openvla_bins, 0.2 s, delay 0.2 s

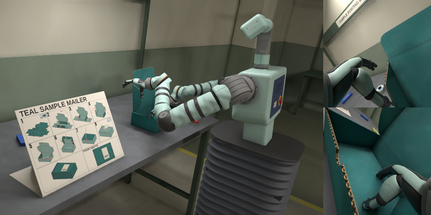R -13 72 1809, -15 96 22, -99 -14 -3, 70, tips 12 -2 104, 17 80 105, 4 80 103. L -155 -89 1618, -49 58 65, 80 59 8, 81, tips 13 20 98, 18 -89 104, 3 -90 105. Base. Camera 1441, 14 -94 -32

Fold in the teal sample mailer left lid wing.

128 128 128 128 128 128 217 128 128 128 128 128 128 128 128 128 121 117 126 112 132 149 255 127 126 129 128 128 128 128 128 128 128 128 128
